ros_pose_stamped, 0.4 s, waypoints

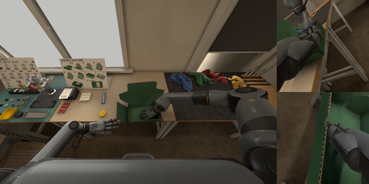R 413 -117 828, -8 -33 -94, 28 90 -34, 28, tips 58 104 74, 33 143 96, 6 153 101, -22 144 97. L 308 222 861, 9 -27 -96, -30 91 -28, 28, tips 58 -103 74, 33 -143 97, 6 -153 101, -22 -146 95. Base. Head 0 52. Camera 123 1 1548, 62 0 -79, 0 -100 0
right_pose: {position: {x: 0.4132, y: -0.1174, z: 0.8280}, orientation: {x: -0.146, y: -0.974, z: 0.172, w: 0.015}}
right_gripper: {position: 0.0279}
right_thumb: {thumb_x: 0.0579, thumb_y: 0.1035, thumb_z: 0.0738}
right_index: {index_x: 0.0334, index_y: 0.1429, index_z: 0.0958}
right_middle: {middle_x: 0.0056, middle_y: 0.1529, middle_z: 0.1013}
right_ring: {ring_x: -0.0219, ring_y: 0.1444, ring_z: 0.0972}
left_pose: {position: {x: 0.3075, y: 0.2219, z: 0.8614}, orientation: {x: -0.157, y: 0.977, z: -0.142, w: 0.022}}
left_gripper: {position: 0.0285}
left_thumb: {thumb_x: 0.0577, thumb_y: -0.1029, thumb_z: 0.0738}
left_index: {index_x: 0.0333, index_y: -0.1427, index_z: 0.0965}
left_middle: {middle_x: 0.0056, middle_y: -0.1530, middle_z: 0.1013}
left_ring: {ring_x: -0.0220, ring_y: -0.1456, ring_z: 0.0954}
base: {forward: 0.0000, left: 0.0000, turn_left: 0.000}
head: {pan: -0.001, tilt: 0.908}

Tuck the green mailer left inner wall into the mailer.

right_pose: {position: {x: 0.4088, y: -0.1229, z: 0.8193}, orientation: {x: -0.137, y: -0.969, z: 0.205, w: 0.027}}
right_gripper: {position: 0.0125}
right_thumb: {thumb_x: 0.0560, thumb_y: 0.1040, thumb_z: 0.0738}
right_index: {index_x: 0.0333, index_y: 0.1427, index_z: 0.0964}
right_middle: {middle_x: 0.0056, middle_y: 0.1411, middle_z: 0.1130}
right_ring: {ring_x: -0.0219, ring_y: 0.1436, ring_z: 0.0969}
left_pose: {position: {x: 0.2639, y: 0.2387, z: 0.8649}, orientation: {x: -0.213, y: 0.973, z: -0.084, w: 0.016}}
left_gripper: {position: 0.0290}
left_index: {index_x: 0.0334, index_y: -0.1434, index_z: 0.0960}
left_middle: {middle_x: 0.0056, middle_y: -0.1522, middle_z: 0.1020}
left_ring: {ring_x: -0.0221, ring_y: -0.1449, ring_z: 0.0960}
head: {pan: -0.002, tilt: 0.908}
